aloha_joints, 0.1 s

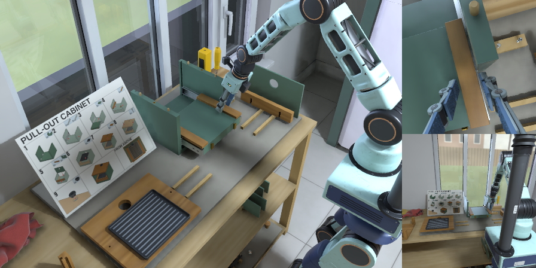R joints 3 41 -4 103 17 17 -21, 617 -53 119, 34 0 -94, 0 -100 0, 41. Torso joints 422. Base. Camera -112 958 1119, 47 -56 -68, -77 -64 0
[0.048, 0.720, -0.077, 1.797, 0.295, 0.295, -0.365, 0.30, 0.422, 0.000, 0.000, 0.000]

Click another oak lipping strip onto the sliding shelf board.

[0.039, 0.693, -0.089, 1.796, 0.289, 0.323, -0.357, 0.30, 0.422, 0.000, 0.000, 0.000]
